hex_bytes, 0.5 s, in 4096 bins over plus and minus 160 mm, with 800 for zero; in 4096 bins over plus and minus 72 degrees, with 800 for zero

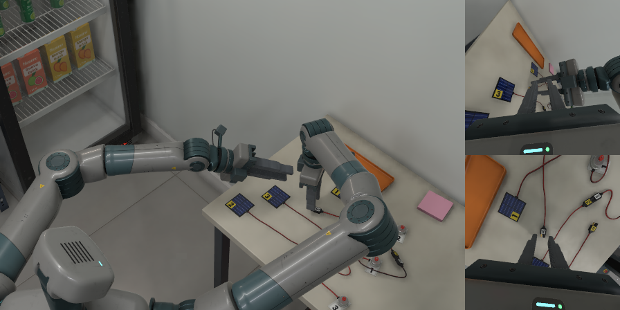R 262 1411 1070, 8 100 -3, -37 0 -93, 30. L 179 1332 1101, 92 37 9, 38 -91 -14, 26. Camera 1451, 2 75 66, 100 -3 0

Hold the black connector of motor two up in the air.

8028058F58037F77F5C43800800800800800800CC4
